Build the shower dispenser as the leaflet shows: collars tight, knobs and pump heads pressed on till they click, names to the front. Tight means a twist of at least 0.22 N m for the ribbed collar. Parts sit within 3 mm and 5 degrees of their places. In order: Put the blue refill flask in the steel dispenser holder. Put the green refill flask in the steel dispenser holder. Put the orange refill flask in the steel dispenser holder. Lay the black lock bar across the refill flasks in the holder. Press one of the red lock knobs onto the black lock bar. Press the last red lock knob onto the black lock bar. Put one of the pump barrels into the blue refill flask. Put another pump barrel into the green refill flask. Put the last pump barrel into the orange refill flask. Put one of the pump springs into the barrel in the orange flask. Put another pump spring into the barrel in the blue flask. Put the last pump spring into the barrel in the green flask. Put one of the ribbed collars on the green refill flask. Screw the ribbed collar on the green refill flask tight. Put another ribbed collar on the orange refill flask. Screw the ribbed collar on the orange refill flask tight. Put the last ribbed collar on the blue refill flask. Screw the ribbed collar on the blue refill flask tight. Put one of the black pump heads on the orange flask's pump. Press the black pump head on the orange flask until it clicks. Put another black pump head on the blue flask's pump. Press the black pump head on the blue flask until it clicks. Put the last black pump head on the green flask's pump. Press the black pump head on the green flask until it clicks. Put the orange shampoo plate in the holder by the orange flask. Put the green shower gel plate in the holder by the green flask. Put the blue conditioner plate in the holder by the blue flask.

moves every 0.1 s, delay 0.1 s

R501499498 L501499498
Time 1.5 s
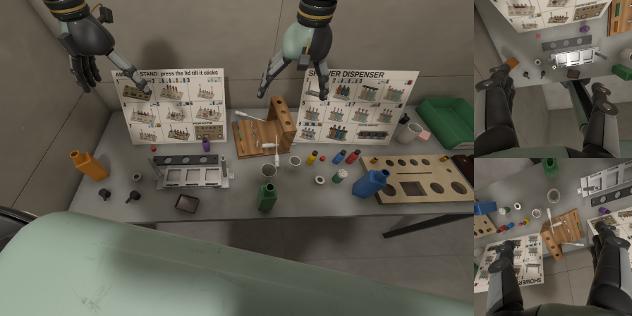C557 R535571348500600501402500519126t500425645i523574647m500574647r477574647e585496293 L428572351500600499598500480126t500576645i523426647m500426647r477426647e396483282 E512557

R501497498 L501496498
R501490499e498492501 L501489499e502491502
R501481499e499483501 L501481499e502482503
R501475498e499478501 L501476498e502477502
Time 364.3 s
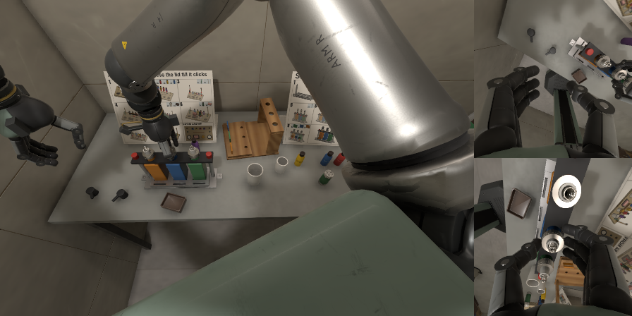C554 R446619344500600500466500594032t500475645i523523646m500525647r477522646e511505325 L397590321500600500587499550044t500532645i523470647m500470647r477470647e383503249 E474555

Rt500512496i500495499m500489497r500495499
Rt500508498m500489498
R501499499500512500500t500506499i500499501m500490498r500499501
R501500499500534500500t500504499i500501501r500501501
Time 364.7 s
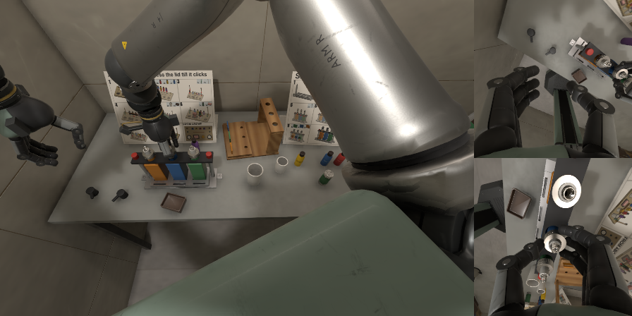C554 R446619344500600500468500595031t500478644i523517645m500527647r477516645e511505325 L397590321500600500587499550044t500532645i523470647m500470647r477470647e383503249 E474555

R501500500500549500500t500503499i500502501m500491498r500502501
R501500499500554499500t500502500i500503501m500492499r500503501
R501500500501555499500t500501500m500493499
R501500499501555500500t500501500i500503500m500494499r500503500
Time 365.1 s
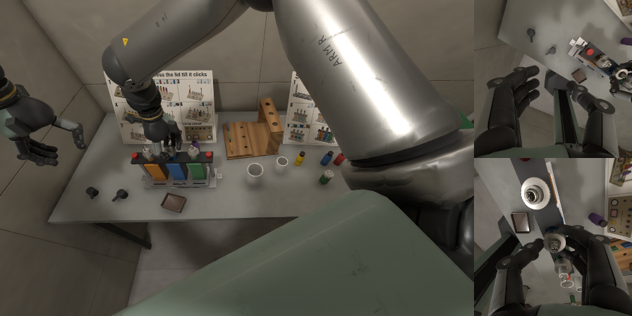C554 R446619344500600500529500596032t500477644i523519646m500526647r477518646e513509329 L397590321500600500587499550044t500532645i523470647m500470647r477470647e383503249 E474555

R501500499501554500500t500501500i500502500
R501500500500554500500t500501500m500495499
R501500500500554500500m500494498
R501500500501555500500t500502499m500493498
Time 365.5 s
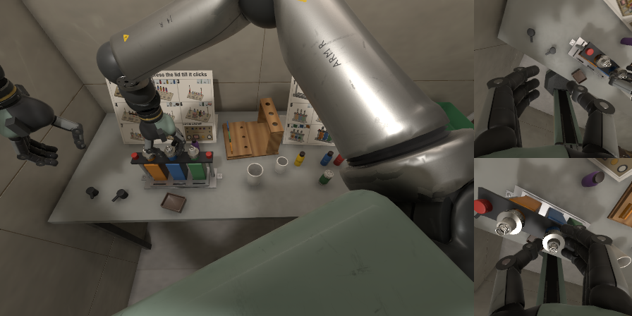C554 R446619344500600500590500544033t500475645i523521646m500525647r477521646e515516334 L397590321500600500587499550044t500532645i523470647m500470647r477470647e383503249 E474555

R501500500501555500500t500503499
R501500500500554500500t500504499i500499500r500499500
R501500500500554500500t500506499e498511503
R502500500500554499500r500498500e497505500
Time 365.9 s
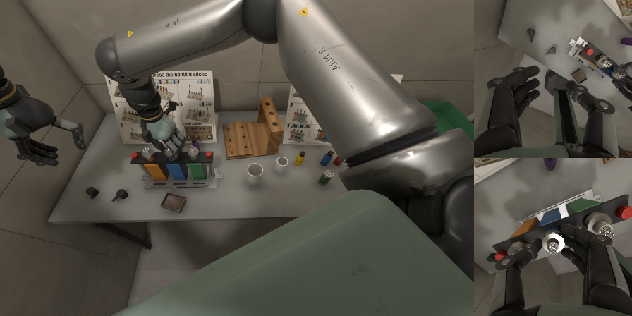C554 R446619344500600500589500454032t500475645i523521646m500525647r477521646e516523337 L397590321500600500587499550044t500532645i523470647m500470647r477470647e383503248 E474555

R502500499500554499500i500499500m500493499e497500498
R502500499501555500500m500494499
R502500500501555500500t500503499e499502500
R502500500500554500500t500502499i500501500m500494499r500501500e498502500
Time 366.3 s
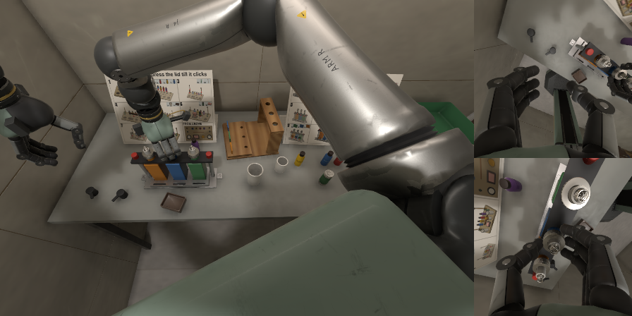C554 R446619345500600500527500404032t500476645i523520646m500526647r477519646e517524337 L397590321501600500587499549044t500532645i523470647m500470647r477470647e383503249 E474555

R502499500501554500500t500501499e498500499
R502500499501555500500m500495499e498500499
R502500499500555500500r500501500e499502500
R502500499500555500500t500504499m500493498e499501500
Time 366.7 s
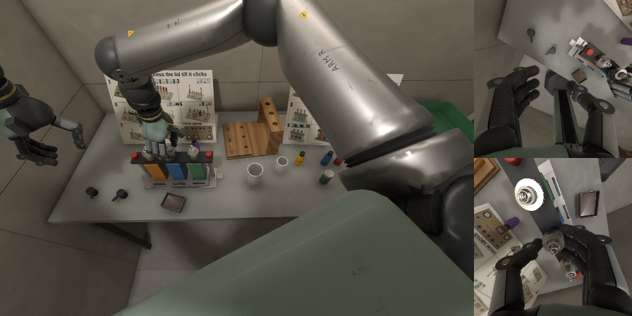C554 R446619345500600500448500414033t500475645i523521646m500525647r477520646e517523337 L397590321500600500587499550044t500532645i523470647m500470647r477470647e383503248 E474555

R502500499500555500500t500506499i500499500r500499500e499502500
R502500499501554500500t500507499i500498500e498500499
R502500499501554500500m500493499r500498500
R501499499500554500500e498503500
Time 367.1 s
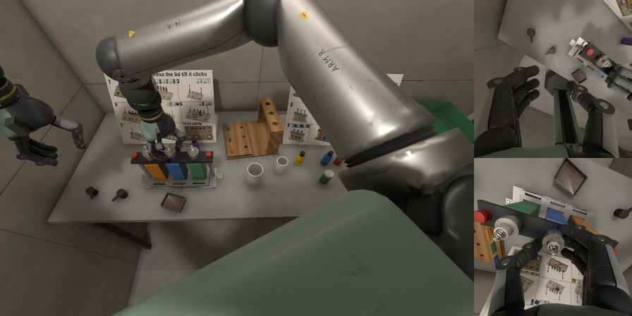C554 R446619344500600500402500480032t500476645i523520646m500525647r477519646e517524338 L397590321500600500587499549044t500532645i523470647m500470647r477470647e383503248 E474555

R502500499500555500500t500504499i500501500m500493499r500500499e499499499
R501499499501555500500t500502499m500494498r500501500e498500499
R501500498501555500500i500502500r500502500
R501500499500554500500t500501500m500495499r500502501e498512503
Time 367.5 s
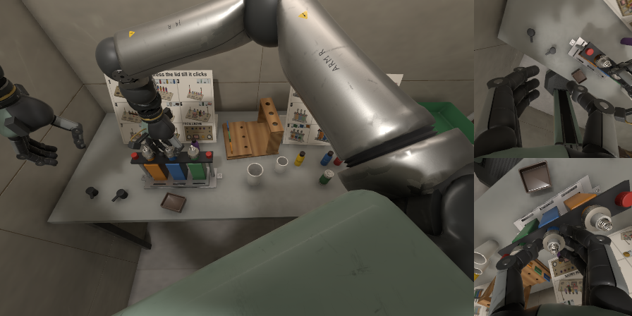C554 R446619344500600500419500558032t500475645i523520646m500525647r477519646e517525338 L397590321500600500587499550044t500532645i523470647m500470647r477470647e383503248 E474555

R501500500500542500500t500503499m500494499
R501499499500520500500t500505499i500499500r500499500
Rm500494499
hold
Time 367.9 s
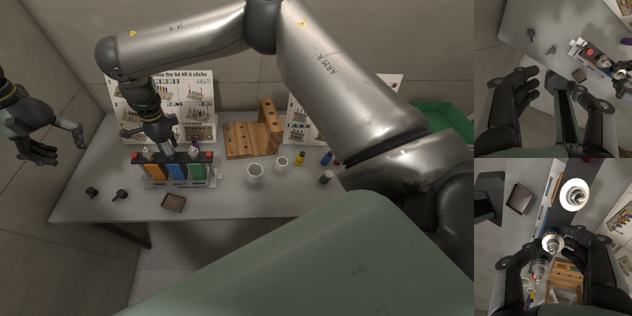C554 R446619344500600500456501590032t500475645i523521646m500525647r477520646e517527339 L397590321500600500587500550044t500532645i523470647m500470647r477470647e383503248 E474555

Rm500493498
Rt500502499m500496499
Rt500499500m500499500r500501500
Ri500501500m500501500
Rt500499500i500502500r500502500
Rt500499500m500501500r500502500
Rt500498500i500502500m500502500r500502500
Rt500495500i500506500m500505500r500505500
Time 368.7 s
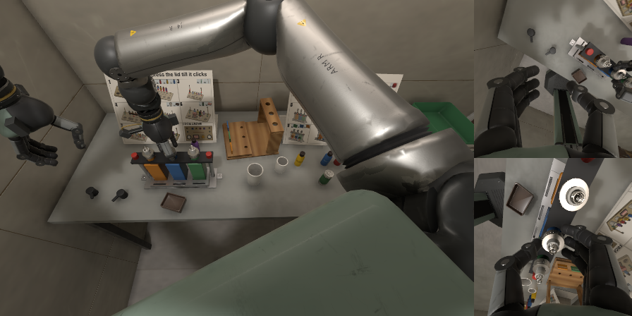C554 R446619344500600500455500589036t500473645i523522646m500526647r477522646e517527339 L397590321500600500587499550044t500532645i523470647m500470647r477470647e383503248 E474555

Ri500507501r500507501
Rt500497500m500502500
Rr500504500
Ri500502500
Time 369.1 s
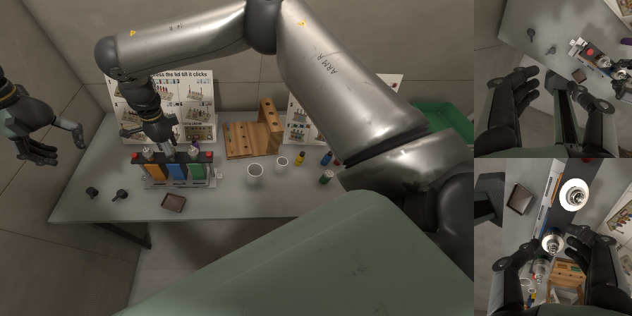C554 R446619344500600500455500589044t500469645i523529647m500530647r477529646e517527339 L397590321500600500587499550044t500532645i523470647m500470647r477470647e383503248 E474555

hold
Rr500501500
hold
R502499500500488500500
R502497500500466500500
R502496500500451501500
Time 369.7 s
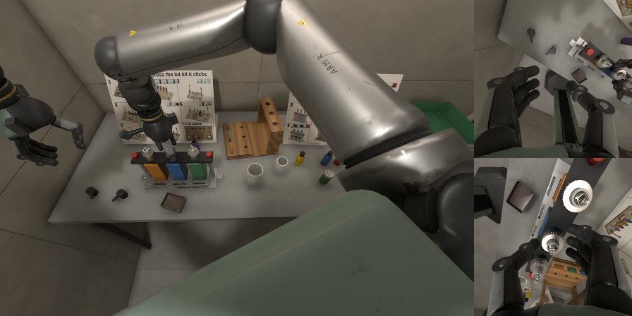C554 R446619344501600500435500576044t500469645i523530647m500530647r477529646e517526338 L397590321500600500587499550044t500532645i523470647m500470647r477470647e383503248 E474555

R502498500500447501500e497486494
R502499500500447500500
R502499499499446500500
R501499500499446500500e494487492
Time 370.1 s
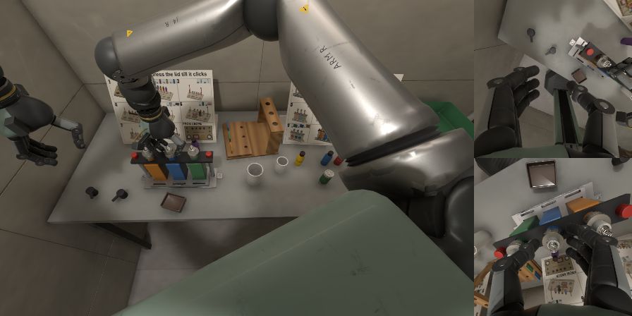C554 R446618344500600500400500506044t500469645i523530647m500530647r477529646e516520336 L397590321500600500587499550044t500532645i523470647m500470647r477470647e383503248 E474555

R501499501500446500500
R502499500500446501500
R502499499499446501500e495487491
R501499500499446500500
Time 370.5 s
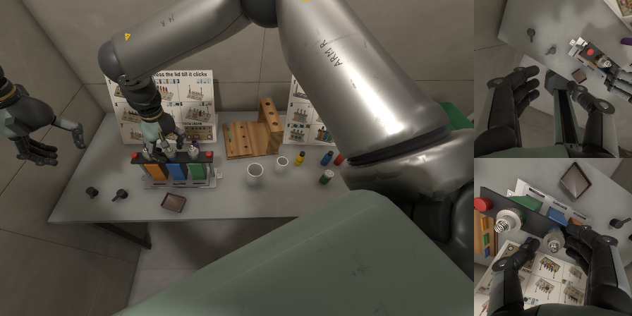C554 R446618344500600500428500430044t500469645i523530647m500530647r477529646e515513332 L397590321500600500587499550044t500532645i523470647m500470647r477470647e383503248 E474555

R501499500500446500500e494494493
R501499500500446500500e497499498
R501499500499447500500e498501499
R501499499499447501500e498502500
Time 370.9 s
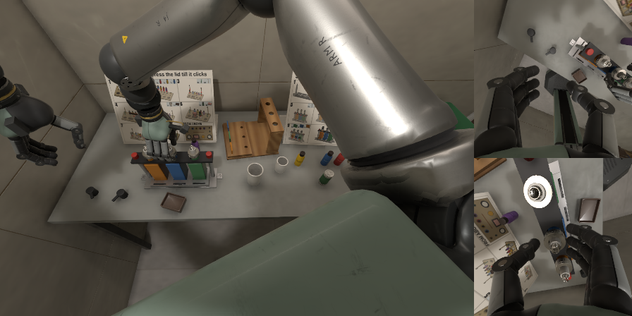C554 R446618345501600500501500400044t500469645i523530647m500530647r477529646e513511330 L397590321500600500587499550044t500532645i523470647m500470647r477470647e383503249 E474555

R501499499500446501500e498501499
R501499499500445501500e497500499
R501500499500445500500e497502500
R501500499500446500500e498504501
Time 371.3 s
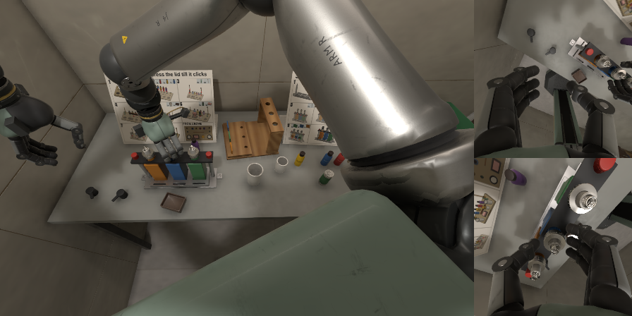C554 R446619345500600500574500433044t500469645i523530647m500530647r477529646e513510330 L397590321500600500587499549044t500532645i523470647m500470647r477470647e383503249 E474555

R501500499499446500500e498503500
R501499499499446500500e498501499
R501498499500446501500e499501500
R502499498500445501500e499501500
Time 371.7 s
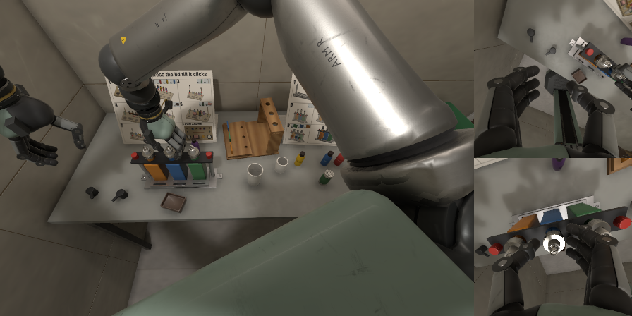C554 R446618344500600500600500508044t500469645i523530647m500530647r477529646e513510330 L397590321501600500587499550044t500532645i523470647m500470647r477470647e383503248 E474555

R502499499499445500500e498500499
R502499499499445500500e498501499
R502499499500445500500e499503501
R502500499500445501500
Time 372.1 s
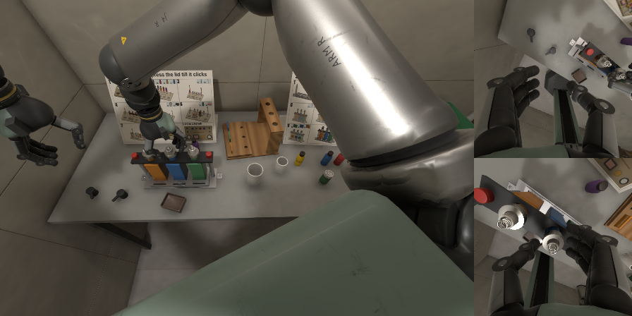C554 R446618344500600500561500579044t500469645i523530647m500530647r477529646e513510329 L397590321501600500587499549044t500532645i523470647m500470647r477470647e383503248 E474555

R502499499499446501500
R503500499499446500500
R502501499500446500500
R502502500500458500500
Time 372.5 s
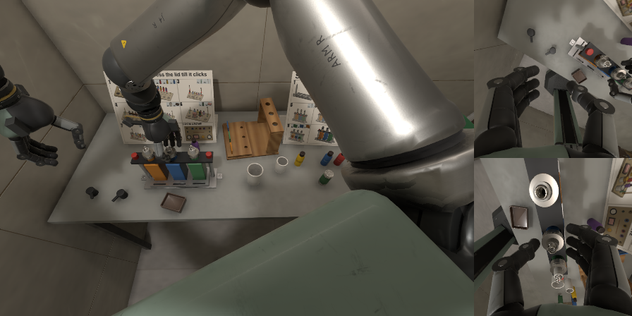C554 R446619344500600500483500599044t500469645i523530647m500530647r477529646e510506325 L397590321500600500587500550044t500532645i523470647m500470647r477470647e383503248 E474555

R502501500500481500500
R502499500500495501500
hold
hold
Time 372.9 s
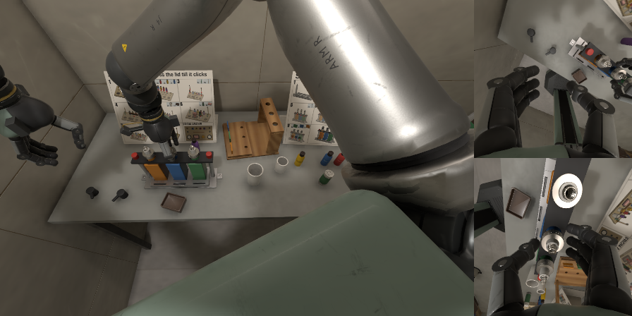C554 R446619344500600500466500594044t500469645i523530647m500530647r477529646e510504324 L397590321500600500587499550044t500532645i523470647m500470647r477470647e383503249 E474555

R501499499t500504500i500496500m500495499r500497500
Rt500506500i500495500m500494499r500495500
Ri500495500m500494500
Rt500505500i500495500m500495500r500495500
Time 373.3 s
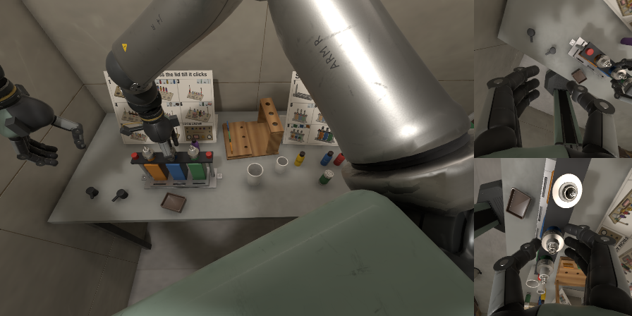C554 R446619344500600500466500594035t500473645i523525647m500525647r477525646e510505324 L397590321501600500587499549044t500532645i523470647m500470647r477470647e383503249 E474555

Rt500504499i500498500m500498500r500499500
Rt500510496i500496498m500495498r500497499
Rt500515495i500495498m500493498r500495499
Rt500512496r500496499
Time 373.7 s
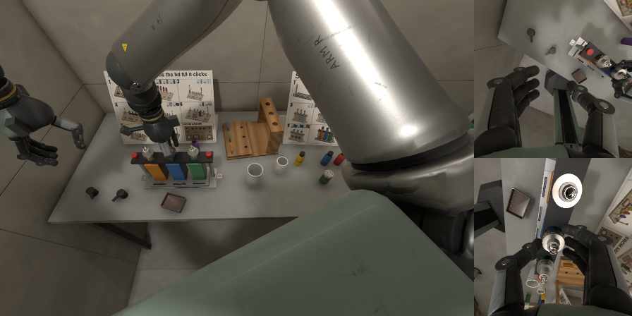C554 R446619344500600500466500594032t500477644i523521645m500527647r477522646e510505324 L397590321500600500587499550044t500532645i523470647m500470647r477470647e383503249 E474555

R501499499500512500500i500497499m500489497r500496499
R501499499500534500500t500507498i500498500m500487497
R500500499500550500500t500506499m500490498r500499500
R501500500500555500500t500505499i500500501r500501500
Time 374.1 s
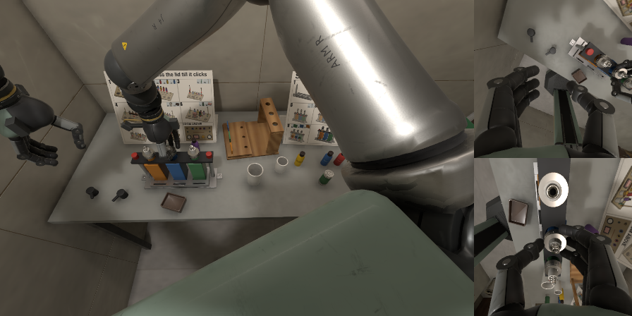C554 R446619344500600500509500600032t500478644i523518645m500527647r477518645e512508327 L397590321500600500587499550044t500532645i523470647m500470647r477470647e383503249 E474555

R501499500500554500500t500505499m500491498
R501500500500554500500t500504499i500501500m500492498
R501500500501554499500t500503499i500501500r500502500
R501500499501554499500i500502501m500493499r500502501
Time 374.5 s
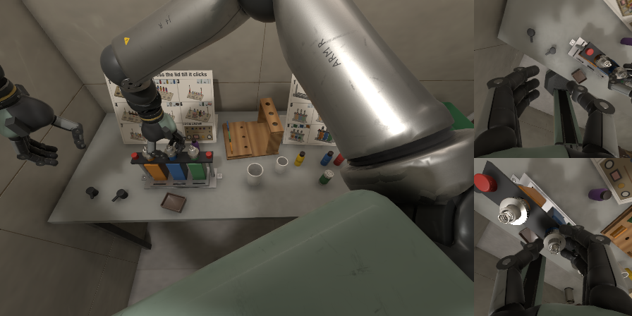C554 R446619344500600500579500561033t500477645i523519645m500527647r477520645e514514332 L397590321500600500587499549044t500532645i523470647m500470647r477470647e383503248 E474555

R501500499500554500500m500492499
R501500500500554500500i500501500m500491498
R501500500501554500500
R501500500501555500500m500492498
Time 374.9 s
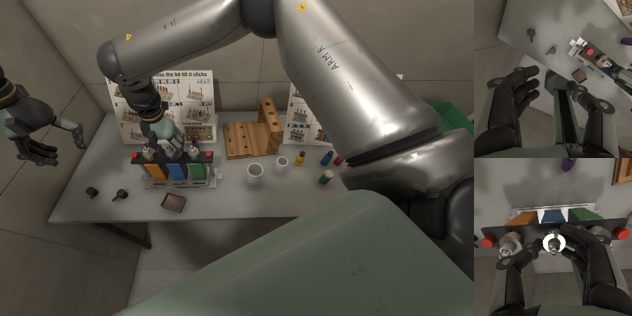C554 R446620344500600500599500484033t500476645i523520646m500526647r477521646e516521336 L397590321500600500587499550044t500532645i523470647m500470647r477470647e383503248 E474555

R502499500500555500500
R502500500500554500500e499505501
R502500500501554500500t500506499m500492498r500499500
R502499499501554499500i500499500e497501499
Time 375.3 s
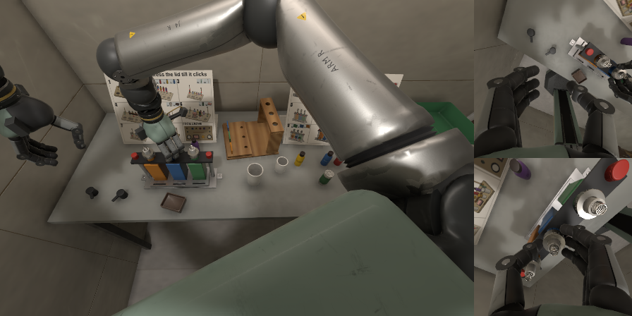C554 R446619345500600500555500416033t500476645i523520646m500526647r477521646e517524338 L397590321500600500587499549044t500532645i523470647m500470647r477470647e383503248 E474555

R502500499500554500500e497500499
R501499500500555500500t500505499e498501499
R502500500500555500500m500493499e498501499
R502499500501555500500t500504499i500501500m500494499r500501500e499501500
